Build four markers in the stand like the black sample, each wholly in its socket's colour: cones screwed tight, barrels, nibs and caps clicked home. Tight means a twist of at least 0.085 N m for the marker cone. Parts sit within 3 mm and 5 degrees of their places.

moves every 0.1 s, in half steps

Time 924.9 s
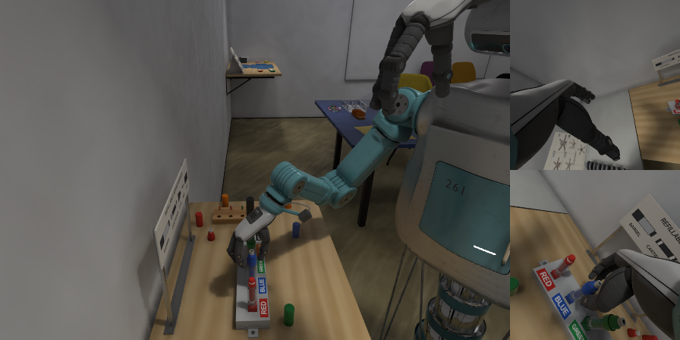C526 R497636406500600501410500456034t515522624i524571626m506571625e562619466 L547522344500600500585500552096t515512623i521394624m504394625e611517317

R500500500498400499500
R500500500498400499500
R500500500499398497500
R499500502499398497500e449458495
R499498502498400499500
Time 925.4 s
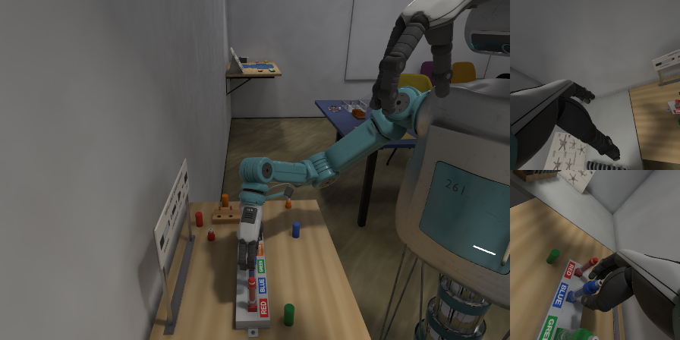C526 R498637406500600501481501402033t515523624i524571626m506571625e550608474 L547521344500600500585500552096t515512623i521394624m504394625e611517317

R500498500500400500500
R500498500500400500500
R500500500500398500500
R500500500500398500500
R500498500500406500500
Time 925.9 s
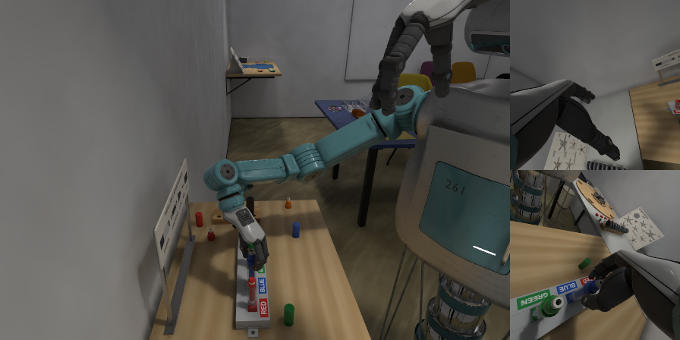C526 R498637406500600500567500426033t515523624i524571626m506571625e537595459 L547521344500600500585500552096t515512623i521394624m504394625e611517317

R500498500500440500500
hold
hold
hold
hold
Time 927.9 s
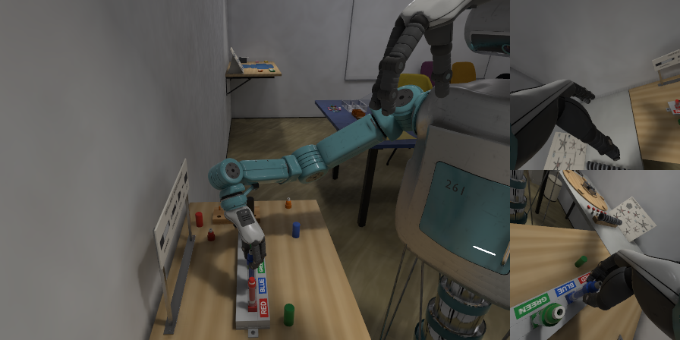C526 R498637406500600501541501409018t513527624i524560626m507560625e541600466 L547521344500600500585500552096t515512623i521394624m504394625e611517317

R500500500498600499500t503512497i499493498m499495498e556548557
R500500500498602499500t503513497m499494498
R500500500500602500500t503514496i499492497m499494497
R500500500500602500500t504515496e548542507
R500500500500602500500i498492497m500494497
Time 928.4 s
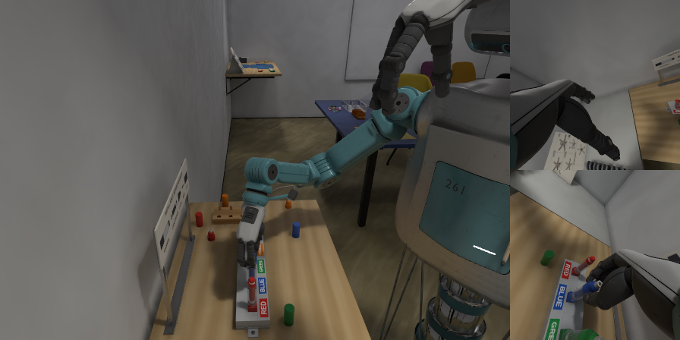C526 R498637406500600501452501412017t514528624i525559625m506559625e554611476 L547522344500600500585500552096t515512623i521394624m504394625e611517317

R500500500500602500500
R501500498500602500500
R501500498500602500500
R500500500500602500500
R503500499500602500500
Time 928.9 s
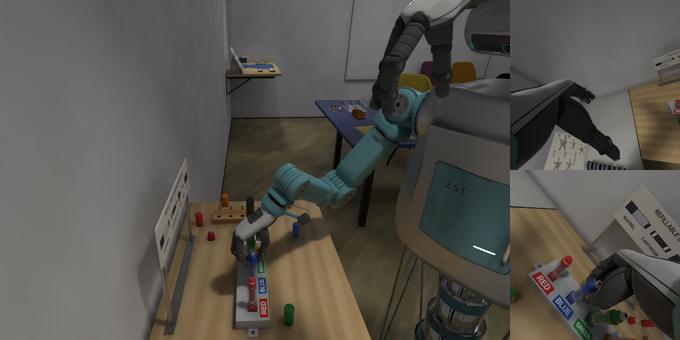C526 R497637406500600499401500486017t514528624i524559626m506559625e562620462 L547521344500600500585500552096t515512623i521394624m504394625e611517317

R503500499503602499500
R503500499503602499500
R503500499503602499500
R503500499503594499500e506476393
R503500497503560499500
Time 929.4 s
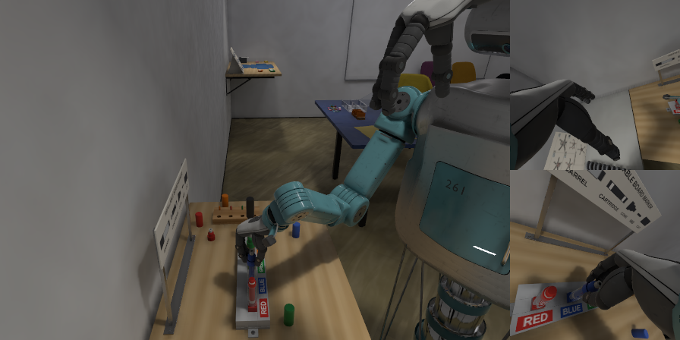C526 R497637407500600499428500570017t515528624i524560626m506559625e564618436 L547521344500600500585500552096t515512623i521394624m504394625e611517317

hold
hold
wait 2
Ri498490497m500495498
Rt501507498i499495498m500497499
R501500498500498500500t500499500i500499500m500499500
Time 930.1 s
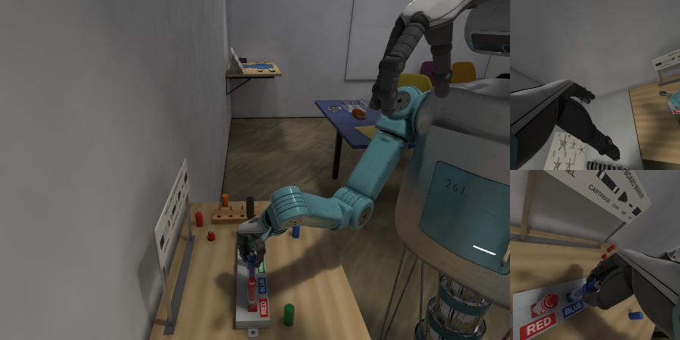C526 R498637407500600500435500576017t515528624i524560626m506560625e564617432 L547522344500600500585500552096t515512623i521394624m504394625e611517317

R500500500500490500500i500501500m500501500
R497500501500480500500t500499500i500502500m500502500
R496500501500458500500t500499500i500502500m500503500
R496500501498428499500t500498500i500503500m500503500
R497500501500406500500t500493500i500509500m500510500e504522587
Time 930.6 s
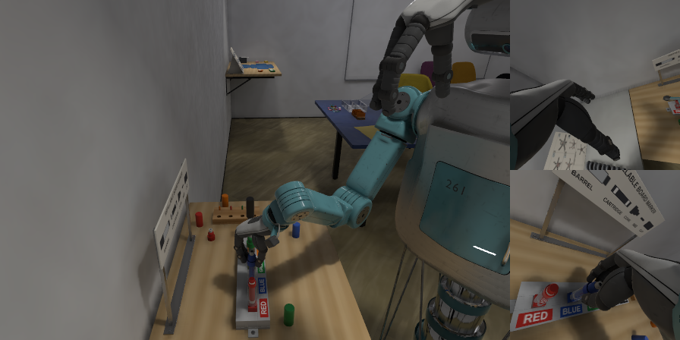C526 R497637406500600500415500552023t515525625i524563626m506563625e566620440 L547522344500600500585500552096t515512623i521394624m504394625e611517317

R499500502500398500500e489510608
R501500498500398500500t500497500m500506500
R501500498499398497500t500501500m500502500
R501500498499398497500t500503500
R500500500498398499500
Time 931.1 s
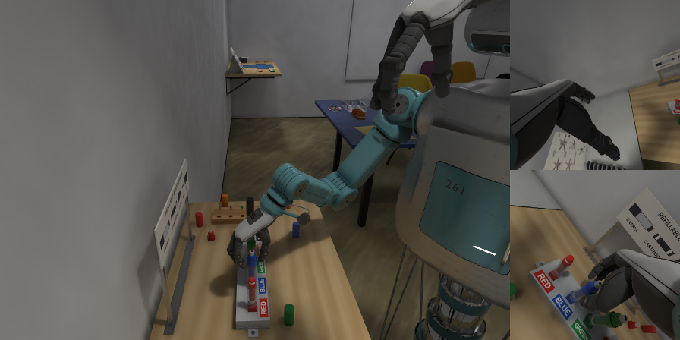C526 R497637406501600501407501463035t515521625i524571626m506571625e562619465 L547521344500600500585500552096t515512623i521394624m504394625e611517317

R500500500498398499500
R500500500498398499500t500501500
R499498502498398499500
R499498502498398499500
R500498500498398499500
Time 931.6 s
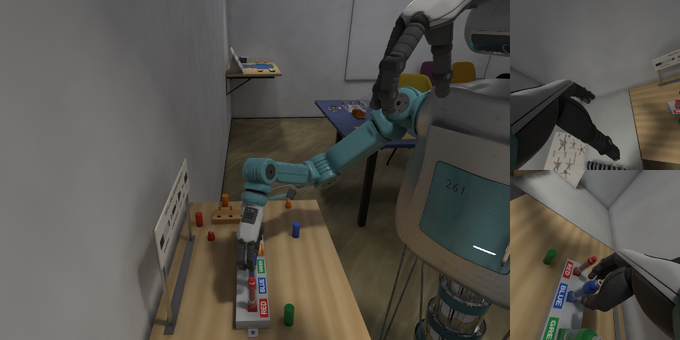C526 R498637406500600501474501403033t515523625i524571626m506571625e551609475 L547521344500600500585500552096t515512623i521394624m504394625e611517317

R500498500500398500500
R500500500500398500500
R500500500500398500500
R500500500500398500500
R500498500500398500500
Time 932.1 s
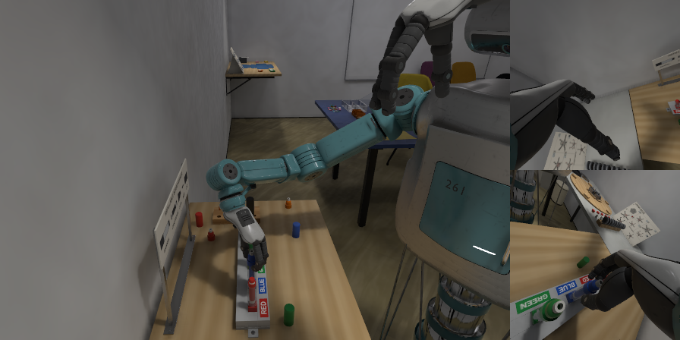C526 R498637406500600500555500416033t515523625i524571626m506571625e538596461 L547522344500600500585500552096t515512623i521394624m504394625e611517317

R500498500500420500500
R499498502500460500500
hold
hold
hold
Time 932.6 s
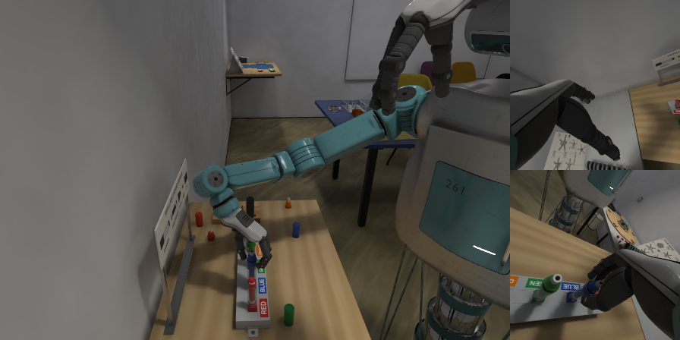C526 R498637406500600500586500449033t515523625i524571626m506571625e534589452 L547521344500600500585500552096t515512623i521394624m504394625e611517317

R501502498502502501500t500506500i500494500m500495500
R501502498502506501500
R501502498500506500500i500494500m500495500
R500500500500506500500t500505500i499493500m500495500
R500500500500506500500t500500499i500494500m500495500
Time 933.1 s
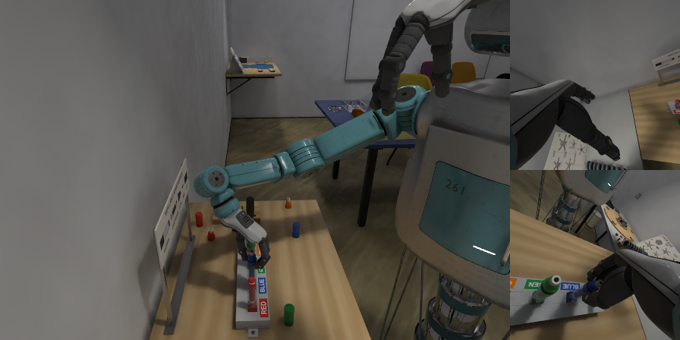C526 R498637406500600500584500446022t515528625i524564626m506565625e534590453 L547521344500600500585500552096t515512623i521394624m504394625e611517317

R500500500500506500500i500493500m500495500
R500500500500506500500t500499500i500499499m500498500
R500500500500506500500t501508499i499496499m500499499
R500500500500506500500t502515497i498495498m500497498
R500500500500512500500t502519495i498492497m500495497
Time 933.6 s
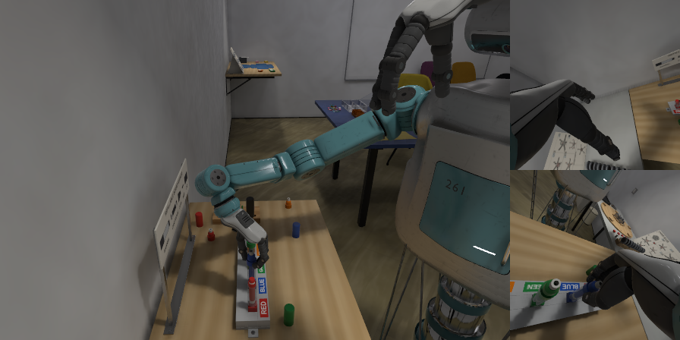C526 R498637406500600501581501441019t515528625i524561626m506562625e534591454 L547522344500600500585500552096t515512623i521394624m504394625e611517317

R501502498500544500500t502517495
R501502498500580500500i499491497m500494498
R500500500498598499500
R500500500498602499500e553556571
R498500499500604500500
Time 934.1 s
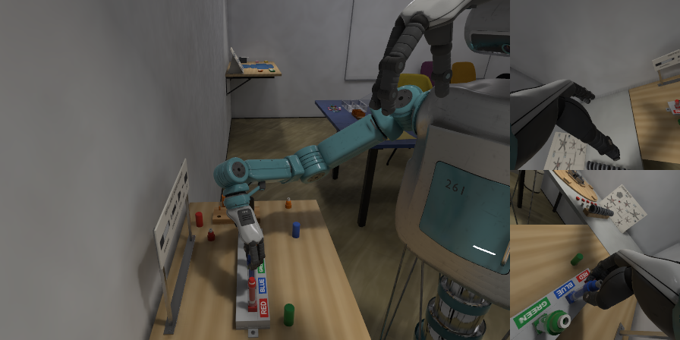C526 R498637406500600501527501404017t515529624i525561626m507562625e543602469 L547521344500600500585500552096t515512623i521394624m504394625e611517317

R498500499500604500500
R500500500500602500500e553540531
R500500500498602499500
R500500500498602499500
R500500500500602500500e542542467
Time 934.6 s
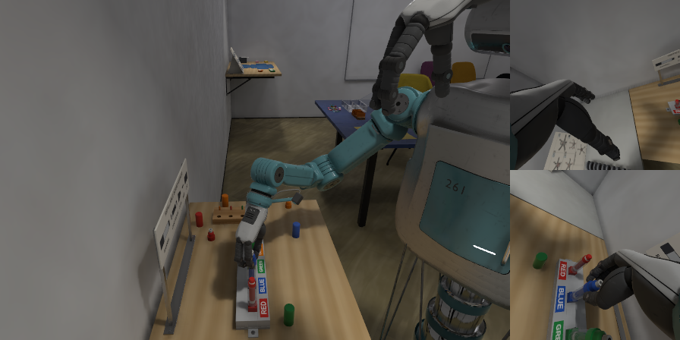C526 R498637406500600500438501421017t514529624i525561626m507563625e556612476 L547521344500600500585500552096t515512623i521394624m504394625e611517317

R499500502500604500500
R499500502500604500500
R500500500500604500500
R500500500503604499500
R500500500503602499500t503515496m499493497
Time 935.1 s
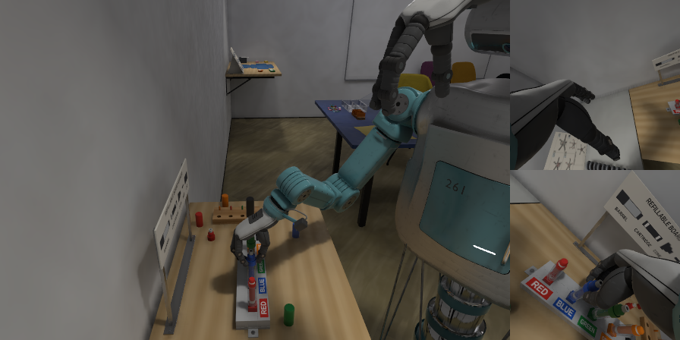C526 R497637407500600499400500504017t514529624i525561626m507562625e563620457 L547521344500600500585500552096t515512623i521394624m504394625e611517317

R502500501503602499500
R502500501503604499500
R503500499502596501500e501476396
R503500499502560501500
Re504492468
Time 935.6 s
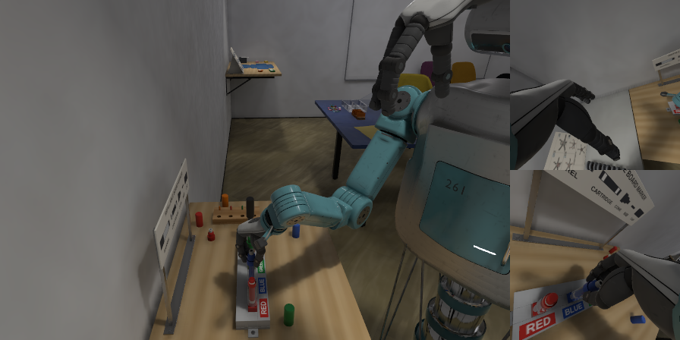C526 R498637407500600499434500576017t515529624i525561626m506562625e564617434 L547522344500600500585500552096t515512623i521394624m504394625e611517317

R500500500501504498500
hold
hold
R501500498500496500500t502512497i498493498m500495498
R500500500500494500500t501504499i499498499m500498499
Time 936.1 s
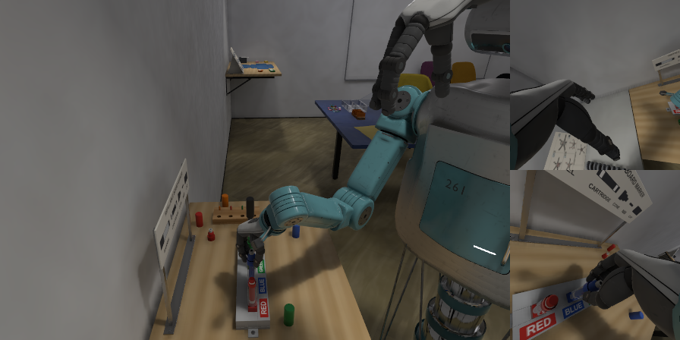C526 R498637407500600500435501576017t515529624i525561626m506562625e565617432 L547521344500600500585500552096t515512623i521394624m504394625e611517317

R500500500500486500500t500499500i500501500m500501500
R498500499500472500500t500499500i500501500
R497500501500442500500t500498500i500502500m500502500
R497500501500416500500t500498500i500502500m500503500
R498500499500402500500t500495500i500507500m500506500e496518599
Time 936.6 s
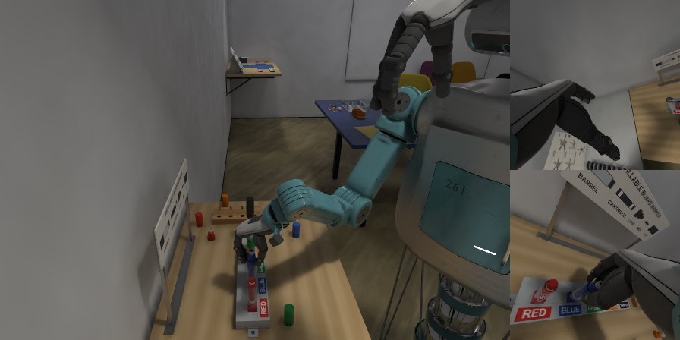C526 R497637407501600500411500545023t515526625i525563626m506564625e566620442 L547522344500600500585500552096t515512623i521394624m504394625e611517317

R498500499500398500500t500494500i500508500m500506500
R500500500500398500500t500494500i499506500e483494608
R501500498498398499500t500499500
R503500499498398499500t500501500
R500500500498398499500t500502500
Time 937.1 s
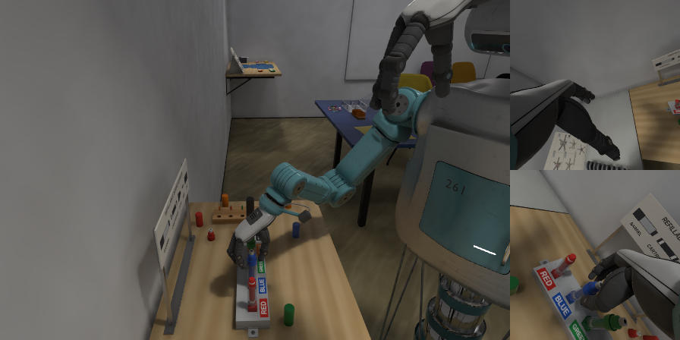C526 R497637406500600501411500455034t515521625i524570626m506570625e562618467 L547521344500600500585500552096t515512623i521394624m504394625e611517317

R500500500499398497500
R500498500499398497500
R500498500498398499500
R500500500498398499500
R500500500498400499500
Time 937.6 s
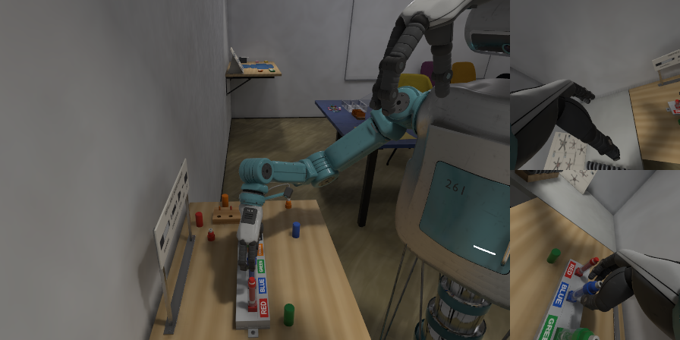C526 R498637406500600501483501402033t515522625i524570626m506570625e550607476 L547521344500600500585500552096t515512623i521394624m504394625e611517317

R500498500498400499500
R500498500500398500500
R500500500500398500500
R500500500500398500500
R500498500500404500500
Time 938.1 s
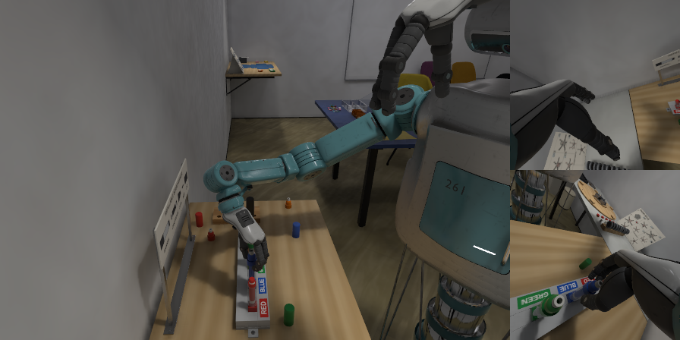C526 R498637406500600500568500427033t515522625i524571626m506570625e536594460 L547522344500600500585500552096t515512623i521394624m504394625e611517317

R500498500500440500500
R500500500502478501500
hold
R499500502
Rt500503500i500496500m500498501
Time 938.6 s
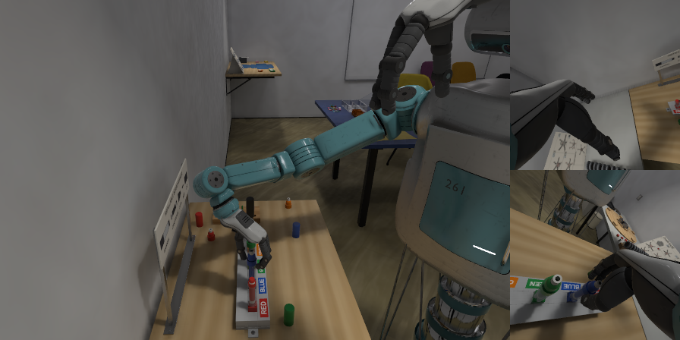C526 R498637406500600500585500448033t515522625i524571626m506570625e534589452 L547521344500600500585500552096t515512623i521394624m504394625e611517317

R499500502500502500500t500505500i500494500m500496501
R499502502500504500500t500505500i500494500m500495500
R499502502500506500500t500505500i500493500m500494500
R500500500500506500500t500505500i500493500m500494500
R500500500500506500500t500505500i500493500m500495500
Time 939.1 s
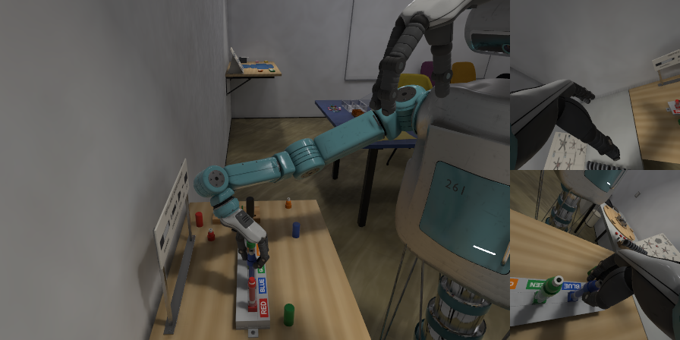C526 R498637407500600501583500445020t516528625i524563626m506564626e534590453 L547522344500600500585500552096t515512623i521394624m504394625e611517317

R500500500498506499500t500500499i500498499m500494499
R500500500500506500500t500504499i499496499m500498499
R500500500500506500500t501510497i499494498m500496498
R500500500500506500500t501515496i499492497m500495497
R500500500500512500500t501512497i499494498m500496498
